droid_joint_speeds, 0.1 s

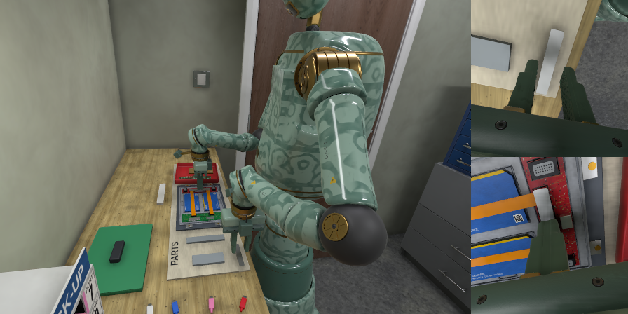R joints 13 -1 -32 96 54 -132 69, 354 -65 42, 0 0 -100, 23 -97 0, 0. L joints -3 55 -49 131 59 -99 14, 188 248 39, 0 0 -100, -97 -23 0, 26. Torso joints 475. Base. Camera 215 784 549, 1 -92 -40, -100 -3 6

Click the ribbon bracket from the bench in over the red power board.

[0.01, 0.04, -0.07, -0.10, -0.08, 0.20, -0.07, 1.00, 0.01, 0.00, 0.00, -0.01, 0.01, -0.01, 0.00, 0.76, 0.000, 0.000, 0.000, 0.00]
